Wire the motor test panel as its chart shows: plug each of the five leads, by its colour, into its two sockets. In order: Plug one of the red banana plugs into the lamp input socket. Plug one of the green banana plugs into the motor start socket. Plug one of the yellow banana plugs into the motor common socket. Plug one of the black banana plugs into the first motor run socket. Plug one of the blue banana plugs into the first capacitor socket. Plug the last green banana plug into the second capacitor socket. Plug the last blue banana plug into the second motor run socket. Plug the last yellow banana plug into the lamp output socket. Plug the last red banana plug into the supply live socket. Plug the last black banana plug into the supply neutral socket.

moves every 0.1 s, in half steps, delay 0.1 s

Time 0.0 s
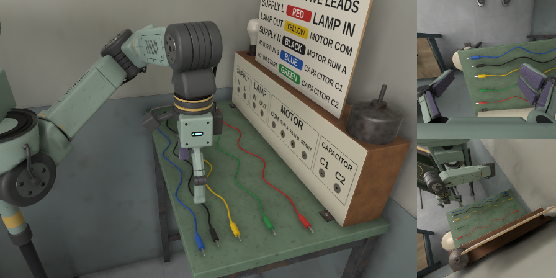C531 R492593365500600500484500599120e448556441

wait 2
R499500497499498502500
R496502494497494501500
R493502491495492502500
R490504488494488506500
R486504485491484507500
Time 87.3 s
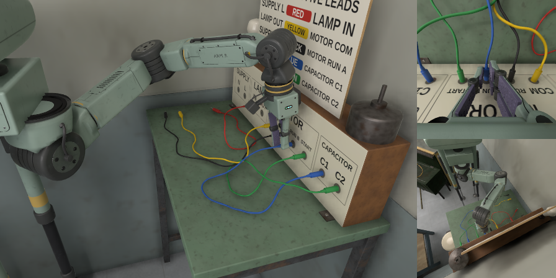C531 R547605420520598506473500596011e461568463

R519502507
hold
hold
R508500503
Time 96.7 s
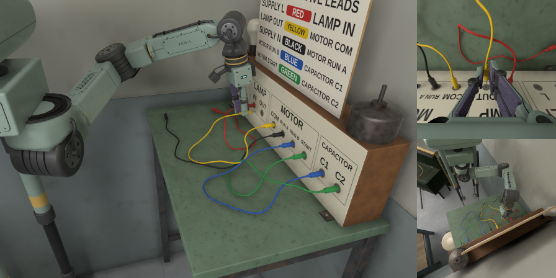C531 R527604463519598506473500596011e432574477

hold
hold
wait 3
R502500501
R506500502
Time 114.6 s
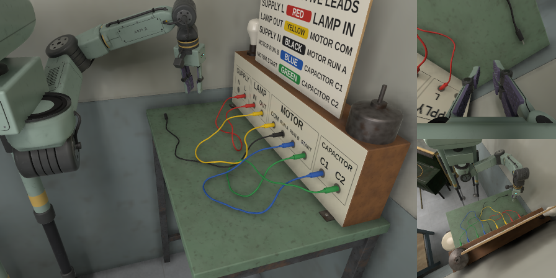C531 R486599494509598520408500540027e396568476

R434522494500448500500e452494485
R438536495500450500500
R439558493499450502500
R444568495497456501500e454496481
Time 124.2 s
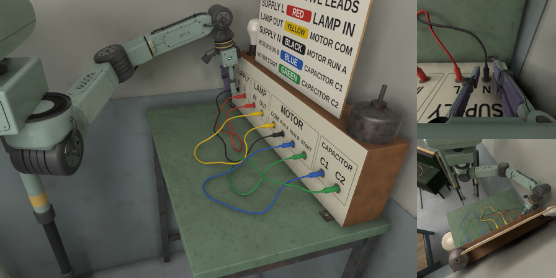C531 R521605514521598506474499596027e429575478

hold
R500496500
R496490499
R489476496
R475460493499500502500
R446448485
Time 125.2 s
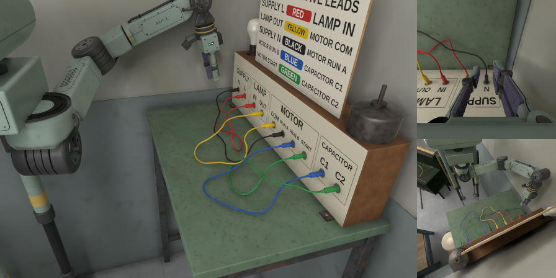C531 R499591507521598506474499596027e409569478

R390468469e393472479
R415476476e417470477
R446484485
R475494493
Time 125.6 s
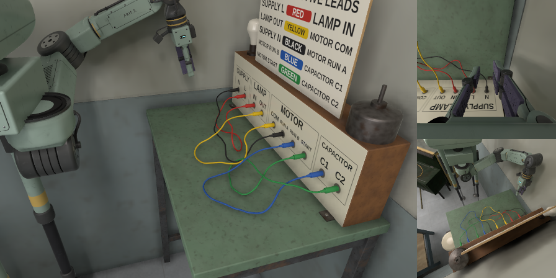C531 R482585502521598506474499597027e391565474

hold
R498500499
hold
hold
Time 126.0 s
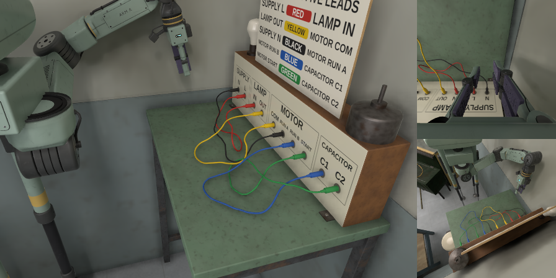C531 R480585502520598505474500597027e391565474

hold
hold
hold
hold
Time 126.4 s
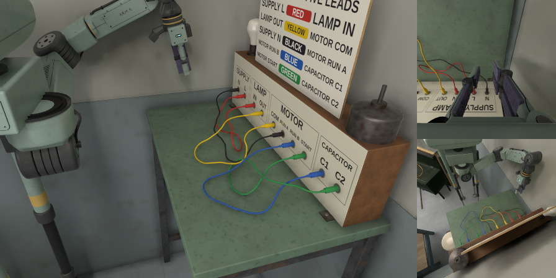C531 R480585502520598505474500597027e391565474

hold
hold
hold
hold
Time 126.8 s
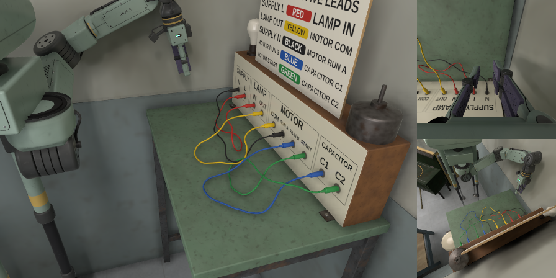C531 R480585502520598505474500597027e391565474

done
